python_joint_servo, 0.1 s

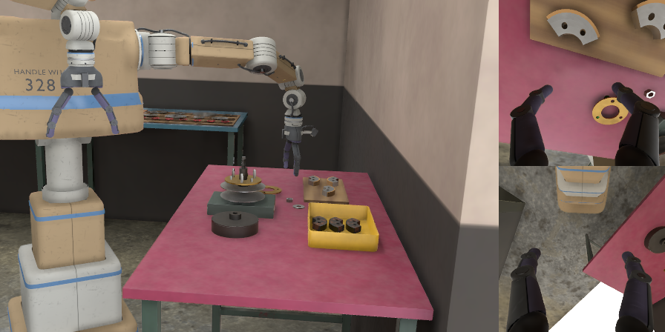R joints 127 -9 -98 98 -70 33 111, 282 8 280, 0 0 -100, 0 100 0, 126, tips 0 -74 146, 0 74 147. L joints 95 70 114 61 65 14 -58, 19 740 68, 0 0 -100, 97 -24 0, 95, tips 0 56 146, 0 -55 147. Torso joints 540. Base. Camera 1592 -233 513, -86 45 -23, 45 89 3
right.servo_j([2.214, -0.163, -1.711, 1.708, -1.221, 0.578, 1.931])
right.gripper.move(0.126)
right.move_thumb(0.000, -0.074, 0.146)
right.move_index(0.000, 0.074, 0.147)
left.servo_j([1.664, 1.229, 1.993, 1.072, 1.140, 0.252, -1.020])
left.gripper.move(0.095)
left.move_thumb(0.000, 0.056, 0.146)
left.move_index(0.000, -0.055, 0.147)
torso.move(0.540)
base.move(0.000, 0.000, 0.000)

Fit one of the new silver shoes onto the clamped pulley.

right.servo_j([2.214, -0.164, -1.713, 1.705, -1.221, 0.579, 1.929])
left.servo_j([1.664, 1.227, 1.993, 1.072, 1.140, 0.252, -1.019])
left.gripper.move(0.096)
left.move_thumb(0.000, 0.057, 0.146)
base.move(-0.046, 0.028, -0.062)
